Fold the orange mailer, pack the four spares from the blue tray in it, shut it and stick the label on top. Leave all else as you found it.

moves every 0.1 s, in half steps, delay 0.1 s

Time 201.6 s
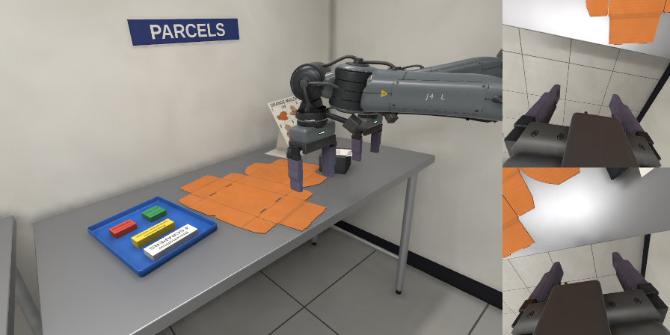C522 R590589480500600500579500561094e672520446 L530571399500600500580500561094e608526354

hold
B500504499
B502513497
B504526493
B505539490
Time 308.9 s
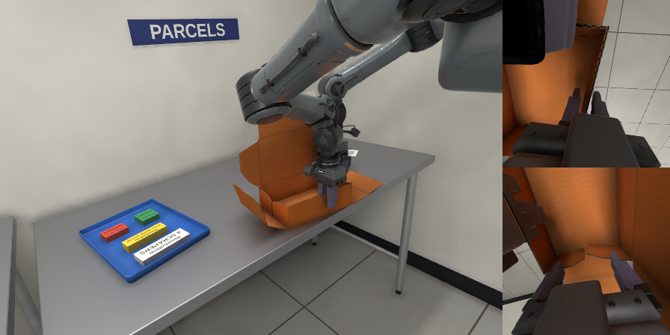C522 R562605480501600500451500587088e624496478 L551615450500600500549500413024e506521398

L496398495500498500500e464402528
L464396488501482498500e442392506
L434422475502462494532e423410472
L405452470506444492500e410448434
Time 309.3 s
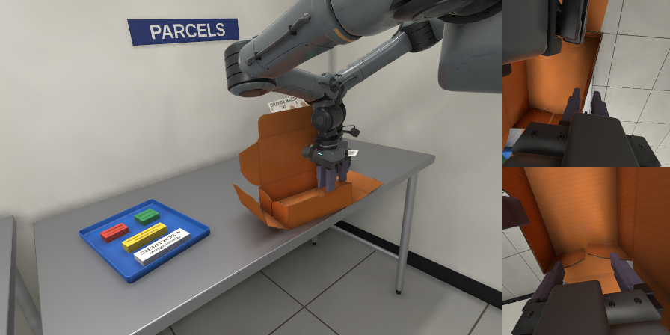C522 R562605480500600500451500587088e624497478 L546597448501600502557501418024e493501398

L389476468509434489500e406482403
L383488466510428487500e416496393
L382488467509428489500
L380490469509428489500
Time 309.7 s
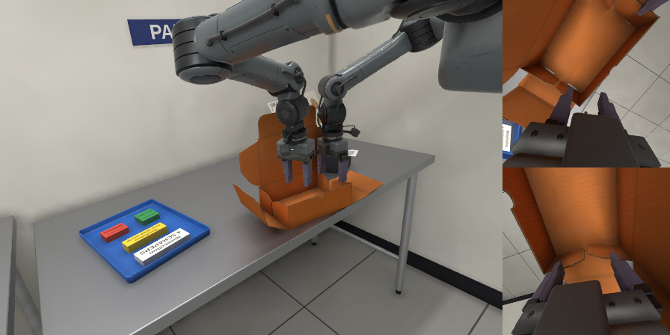C522 R562605480501600500451500587087e624497478 L525591443506599510587500451055e479498381

L379494473510428490500
L380496479510428490500
L379496483510428490500e477494422
L378498485510428490500e482490431
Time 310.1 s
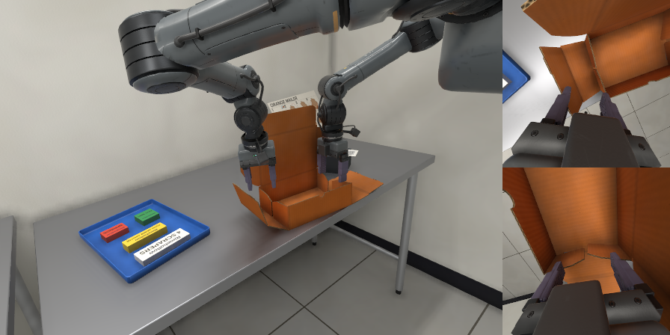C522 R562605480501600500451500587087e624497478 L495589437505598522599492511056e467498354

L386506488513434487500
L422548496527456471500
L465590506545480454500
L503608512552490452500
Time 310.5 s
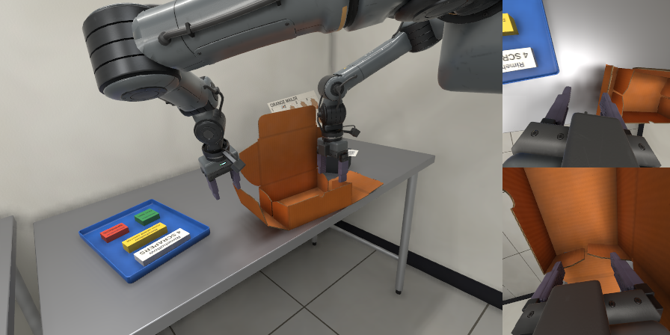C522 R562605480501600500451500587088e624497478 L474596437511591539583470547056e466504339

L528602516547492458500
L528564509528496473500
hold
hold
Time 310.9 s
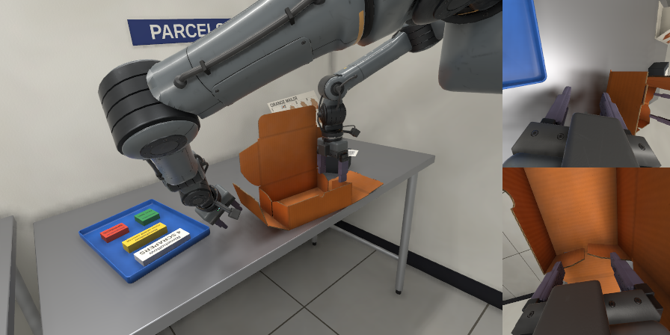C522 R562605480500600500451500587088e624497478 L477613440530572562569438538056e470515337

hold
L505504496
hold
hold
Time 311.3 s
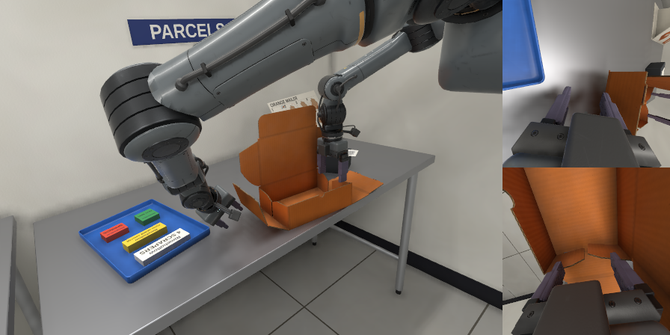C522 R562605480501600500451500587088e624497478 L477613440530572563569438538056e470515337

L504504498
hold
L502502497
hold
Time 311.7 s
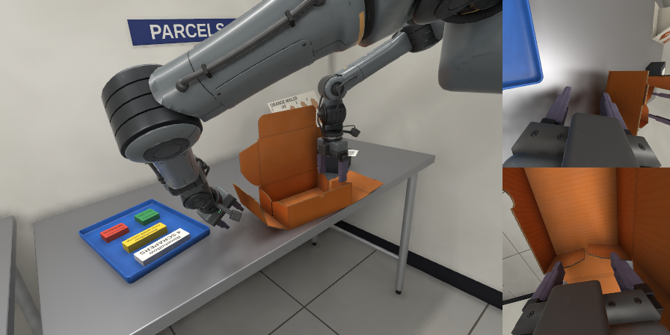C522 R562605480501600500451500587088e624497478 L478613440530572562569438538056e470516337

hold
R502516494500500500503 L510494500507500490500
L524488505513500480500
L537480514514500475500
L549472525513500477500e504508505
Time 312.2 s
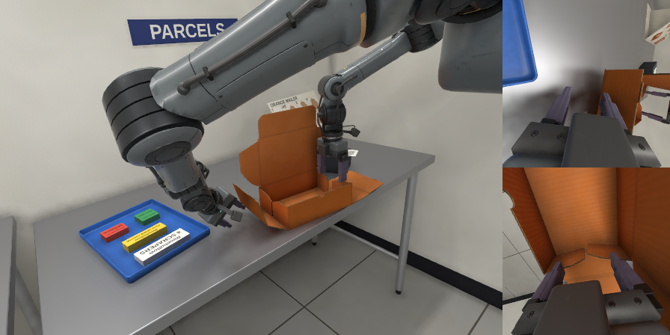C522 R562605480501600500451500587090e624496478 L481611441537565567563430534056e471518336

L558472529508500486500
L558478529
L538488516
hold
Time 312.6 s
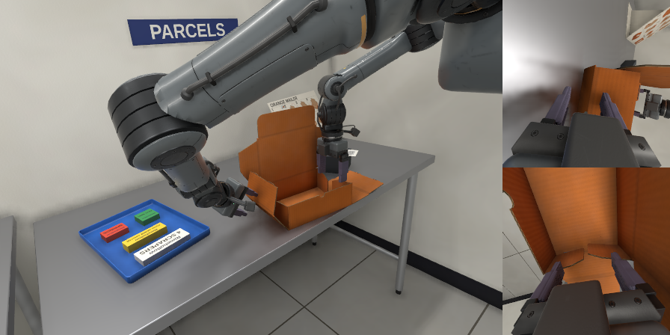C522 R562605480501600500451500587090e624497478 L493605448542558570556423530056e472519338

hold
hold
hold
hold
L498500496
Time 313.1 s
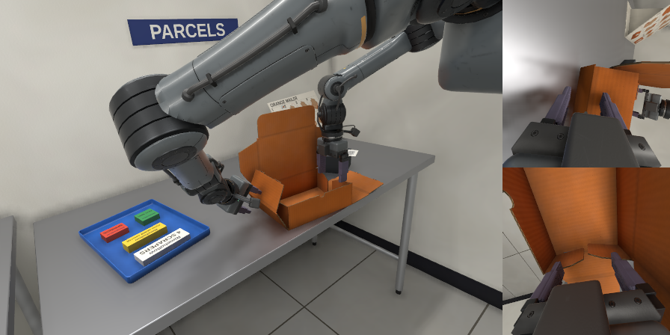C522 R562605480501600501451500587090e624496478 L493605448542558570556423530056e472519338

hold
hold
hold
L532494514495500506500
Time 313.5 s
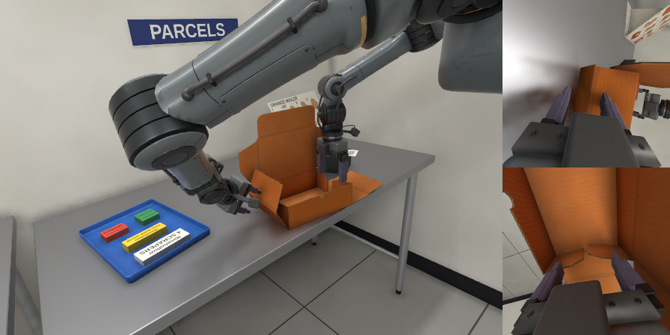C522 R562605480501600501451500587090e624496478 L493605448542558570556423530056e472518338

L563488530491500516500
L573486536485500526500
L561488529479500537500e499486554
L543496520475502546500
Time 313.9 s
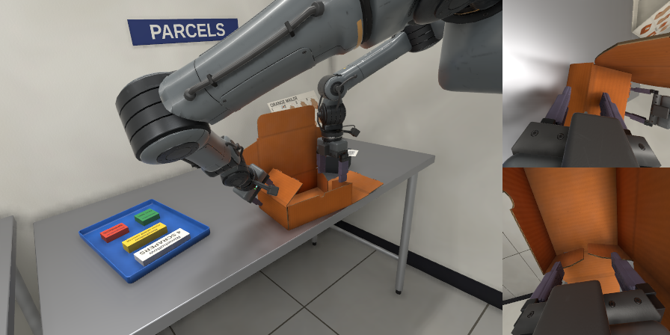C522 R561605480501600500451500587090e624496478 L506602455529572563570439538056e472517345

L526510509470502553500
L513524503467500556500
L506534499470500555486
L498548493475500546500e539510588
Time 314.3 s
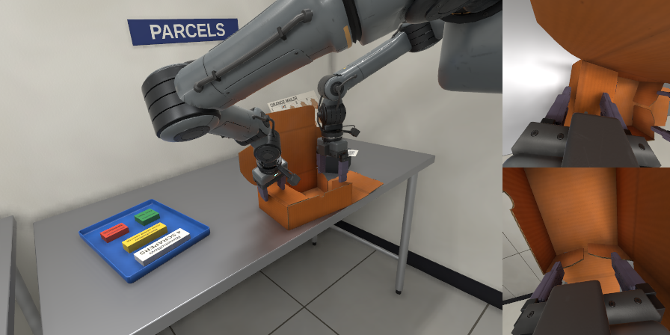C522 R561605480501600500451500587090e624496478 L510606457496589545587481546056e476517364

L490560490479500537477
L489554489485500526500
L490542487489498517480
L491528488491500511500
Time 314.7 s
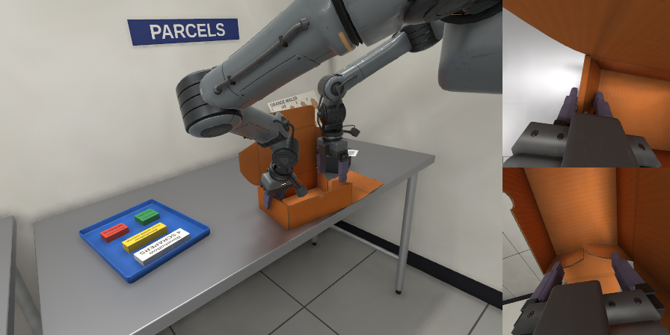C522 R561605479501600501451500587090e624496478 L507615456477591535588503548029e483520374

L490526487491500511490
L485526483491500511490
L482526481491500511490
L482526481491498511490
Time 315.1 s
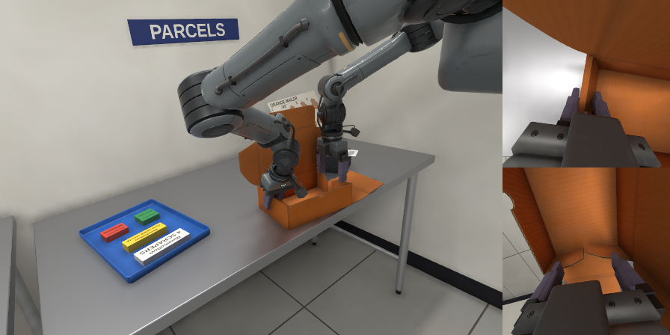C522 R561605479500600500451500587090e624497478 L507615456478591536588503547026e482520373

L483528482490498513490
L485526483490498513490
L485526483491498511490
L487526485491500511490
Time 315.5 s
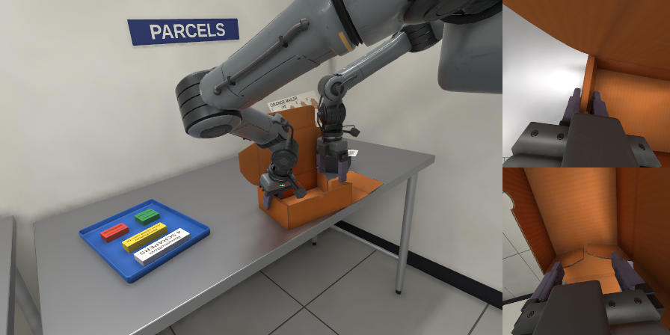C522 R561605479500600500451500587090e624497478 L506615456479591536588502547021e482520373

L487526485491500511490
L488526486490498513490
L491526486491498511492
L494526488493500510493
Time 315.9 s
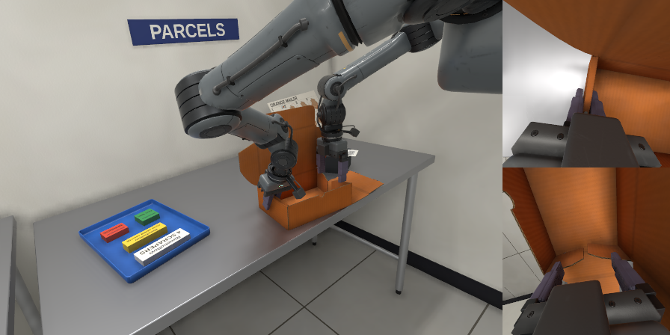C522 R561605479501600501451500587090e624497478 L505615455477591535588504548014e482520373

R509512494 L496526489494500508493
R525486497 L496526489494500505493
R547460501500504500460
R565464514494534505460
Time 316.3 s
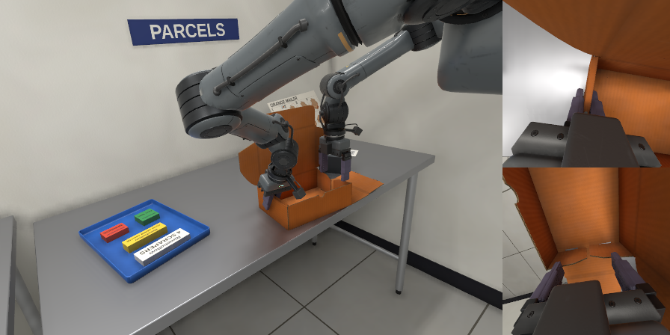C522 R566601479501600501452500588091e629494480 L505615455476591535588505547013e482520373

R573490523487566507460
R581508529484580508500e606516513
R574514534483582509460e605516505
R571518539483582509460e600518498
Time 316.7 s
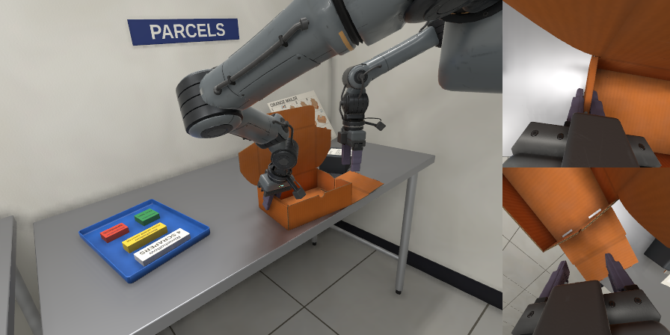C522 R582600486491599492506509599055e653496483 L505615455476591535588505547013e482519373

R568522542483582509460
R566522545483582509460
R566522545483580509468
R566524545484580508500
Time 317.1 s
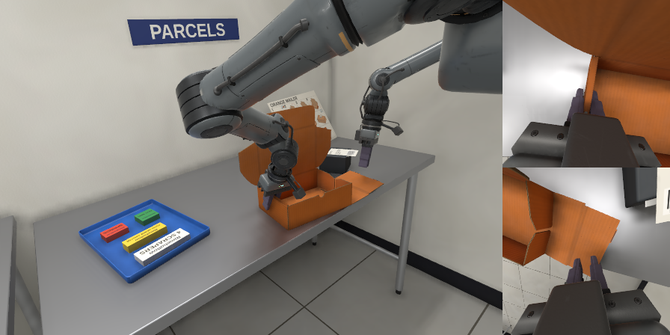C522 R597605496478597488562524575003e673501480 L505615455476591535588505547013e482520373

R560530543483576509500
R525564527473544519500e511538486
R490594510467510527500e450554497
R483566499480496520500
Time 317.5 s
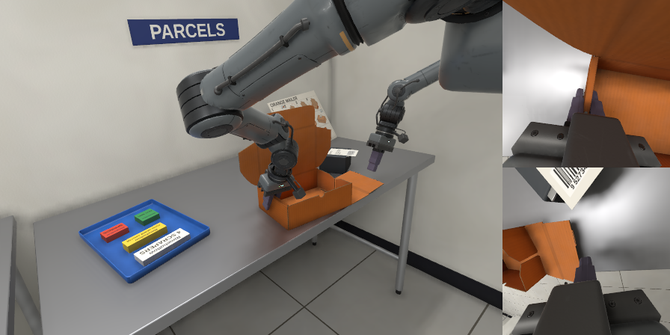C522 R603618503461589479579545542000e675510477 L505615455476591535588505547013e482520373

R494522498
hold
R501502496500500500500
R499502494
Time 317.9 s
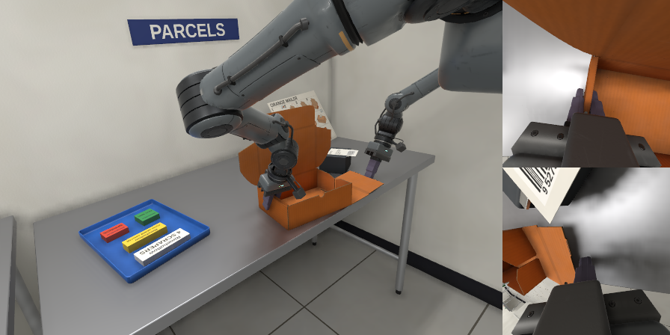C522 R602621503458588476577548542000e673512477 L505615455476591535588505547013e482520373

R487502490498500503500
R472498484497500508500
R465484486500504513500
R466468494504508518540
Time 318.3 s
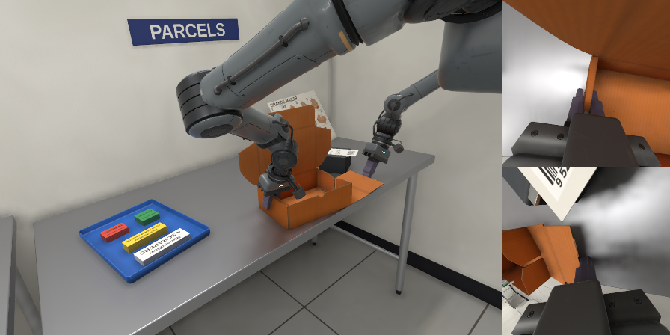C522 R598620501453585476575552541000e674513476 L505615455476591535588505547013e482520373

R455460493508514526540
R452462491511518531540
R467464490513522533540
R470466487513522533540 L497524490
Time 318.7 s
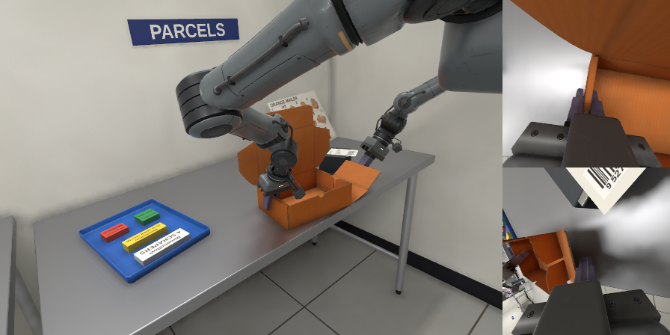C522 R590612500437576487568563537002e682513474 L505615455476591535588505548013e482520373

R461468478510520530540e538510476
R449468471506518525533
R434472462503510515500
R427480457
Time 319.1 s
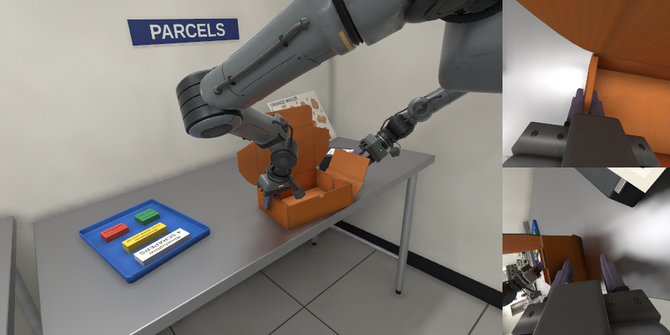C522 R580605496422562502560573532056e691515468 L505615455476591535588505548013e482520373

R452490471
hold
hold
hold
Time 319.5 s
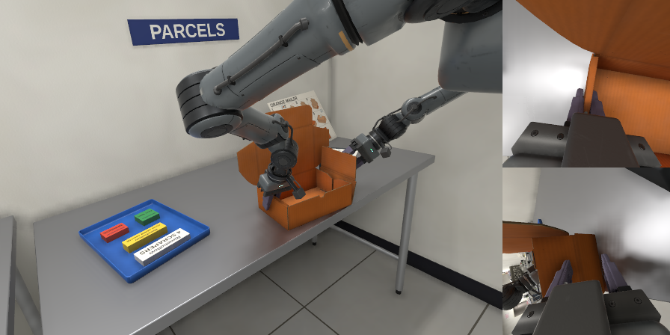C522 R572602491421561503559574532056e687518469 L505615455476591535588505548013e482520373

hold
R463500476506500489500
R426498459511500479500e436506524
R422498458516500469500
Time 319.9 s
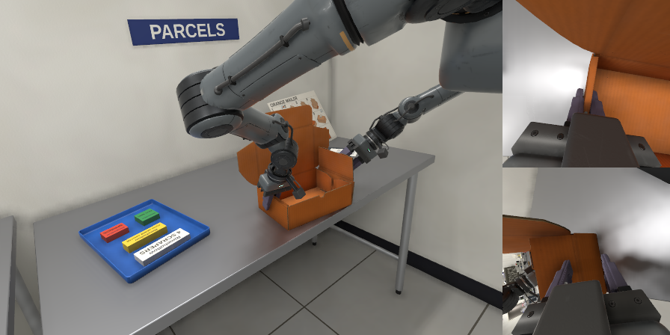C522 R564603487426568505565568535055e681519471 L505615455476591535588505548013e482520373

R445498470521498463500
R467508477522498459500
R483514487524500455500
R493522492528500451500
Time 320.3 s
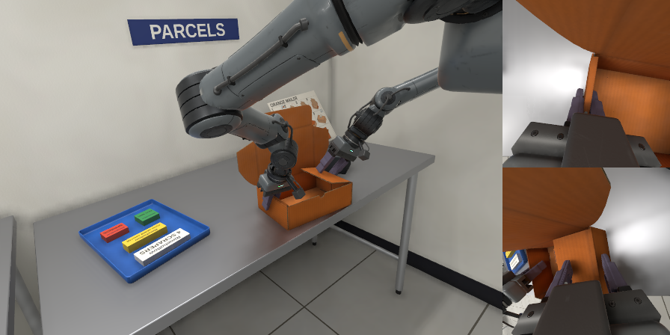C522 R556604483449584518581539544056e663518476 L505615455476591534588505548013e482520373

R498532496528500451486e382500503
R504546501524500455500e390506492
R512556504521500463480e413518482
R516552505515500474500e440520479
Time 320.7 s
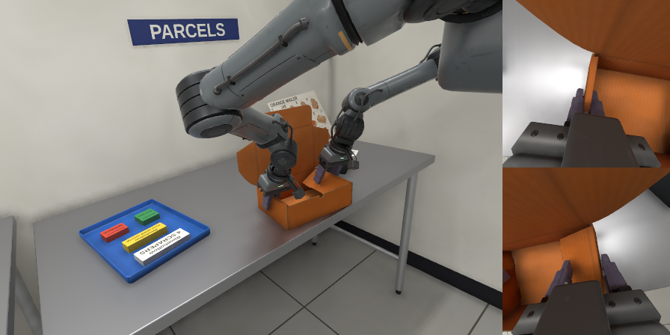C522 R556611483475591532587507548055e645519476 L505615455476591534588505548013e482520373

R516542505509500482478e461514485
R510530500505500486500
R510524497505500486490
R514524501506502489490
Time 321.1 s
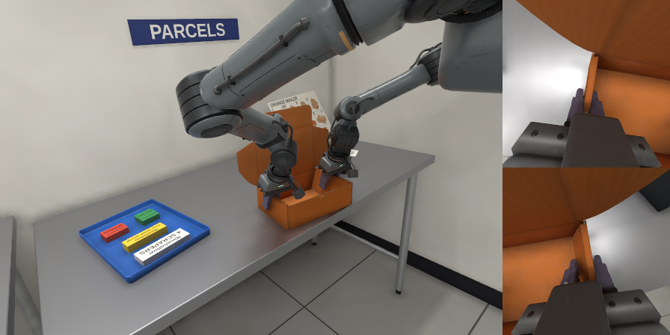C522 R558615485485591538587494549030e637521473 L505615455476591534588505548013e482520373

R518524503504502491490
R518524503504502488490
R516524502505502486490
R516524502504502488490
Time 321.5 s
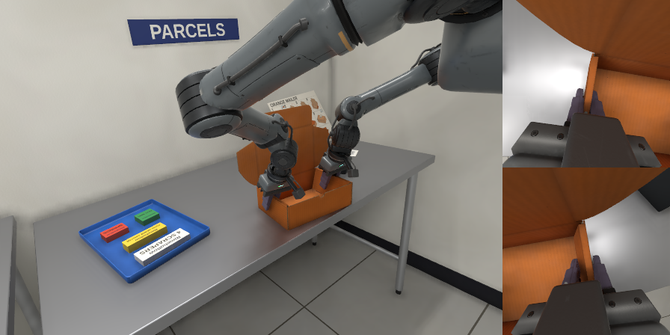C522 R558615485484591538587495549027e638521474 L505615455476591534588505548013e482520373

R516524502504502491490
R514524501504502488490
R514524501505502486490
R513524500505500486490
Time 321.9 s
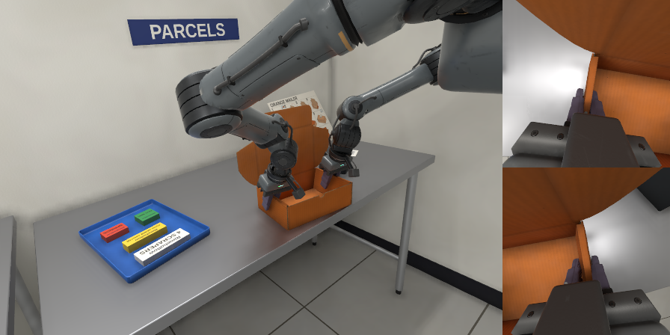C522 R559615485482591537587497549021e640521474 L505615455476591534588505548013e482520373

R513524500505500486490
R513524500505502486490
R510524497505502486491
R507524498504500488492
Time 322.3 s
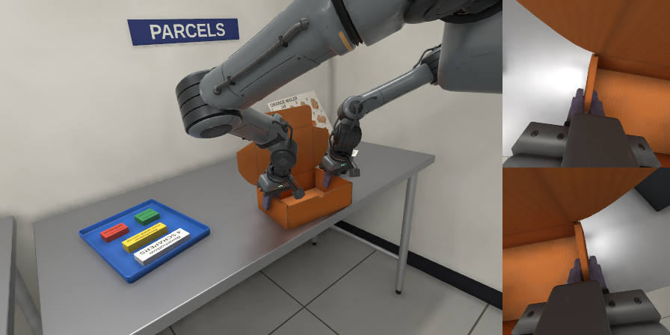C522 R560615486484591538587495548014e640521474 L505615455476591534588505548013e482520373

R505524496504500491493
R505522496504500491493
hold
hold
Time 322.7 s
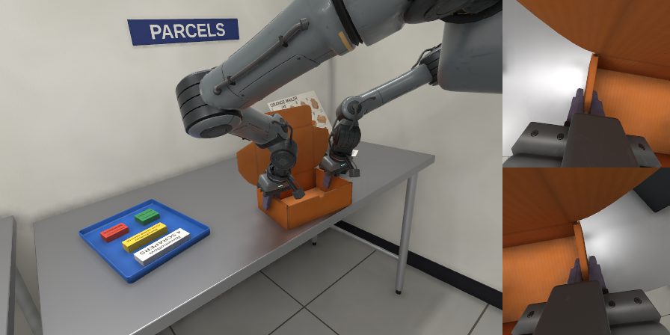C522 R560616486485591538587494549014e639521474 L505615455476591534588505548013e482520373

R504524495502502494507 L500526490495500506507
R504526495 L500528490
R504534495 L502536491496500505500
R504544495501500496500 L502544491497500500507
R504550495500500497507 L503548490497502500507
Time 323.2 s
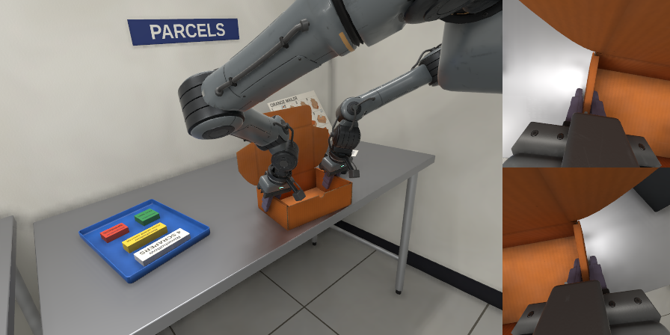C522 R560618486485591538587494549016e639522473 L504618455476591534588505548016e483521373

R505548494 L503546490e514512511
R505536494 L503536490
R505526494502500497512 L502528491497502500512
R503508492502500501500 L502510491500500497500
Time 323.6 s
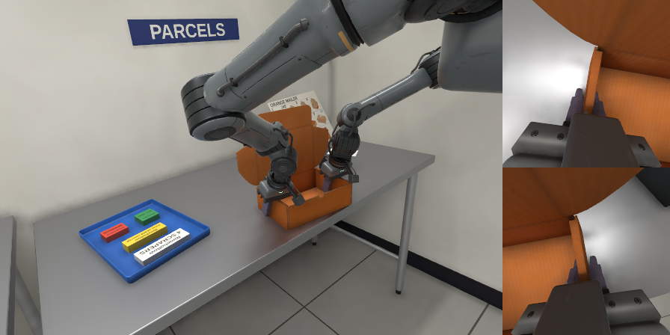C522 R560621486485592536587495548028e638523472 L505621455477591533588505548028e484521374

R500490493500500507500 L499490494506500495500
R499486494500500507500 L501486496506500495500
R497482500498500503500e505486506 L500484500502500494500
R496458505486500495500e490474510 L498460506489500489500
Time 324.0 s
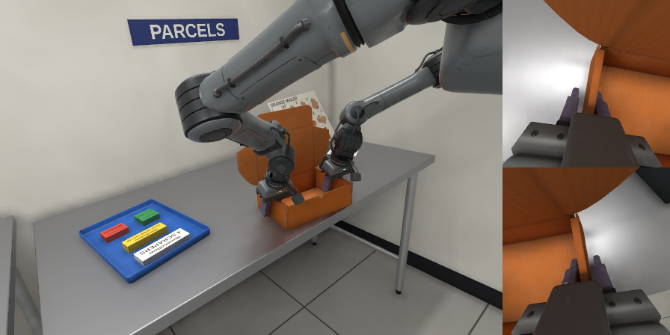C522 R560618484482592534587499548028e641522474 L505618453481592534588500548028e481520371

R498430503473500487500e476462515 L498430503475500483500
R505418494466502482500 L502418494468500483500
R515424484469502481500 L507424478468500483500e500456536
R527458481475500486500e491468511 L503458467474500485500
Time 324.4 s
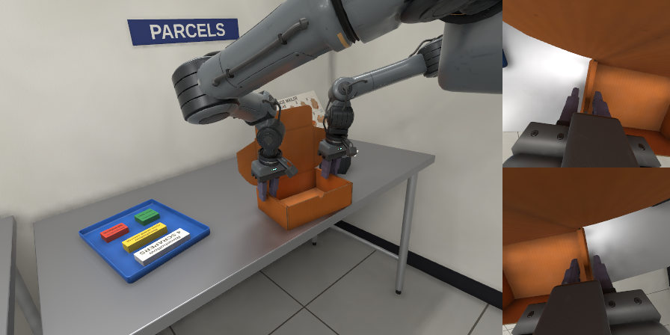C522 R561602483493599514588500548028e636514477 L505602452493599515588499548028e481512378

R534494488483500489500e503476510 L491494466482498491500
R526526495e503496502 L491524478
R508540499 L496538492
R501530498 L500530497
